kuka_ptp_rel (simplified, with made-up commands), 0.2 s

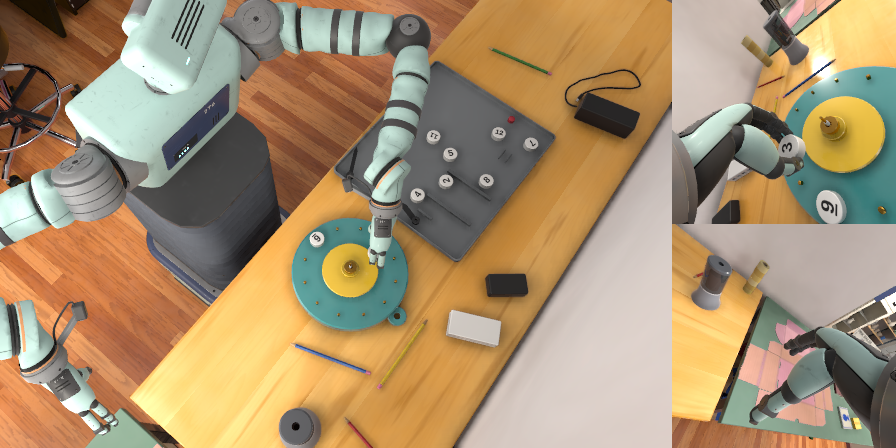R joints 126 141 -95 131 -121 88 -169, 361 -482 262, 1 0 -100, 94 -34 1, 81, tips 13 -10 103, 18 89 104, 3 90 105. L joints 95 58 -82 105 91 -51 36, 548 60 109, 0 1 -100, -61 79 0, 27, tips 13 -20 104, 20 -59 105, 5 -60 105. Torso joints 158. Base. Camera 718 -310 1198, -23 31 -92, 79 61 1

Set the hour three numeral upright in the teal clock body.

L: PTP_REL {A1 1.60, A2 -8.45, A3 0.28, A4 -2.85, A5 -0.17, A6 -1.18, A7 -0.32}
L: GRIP(12.2)
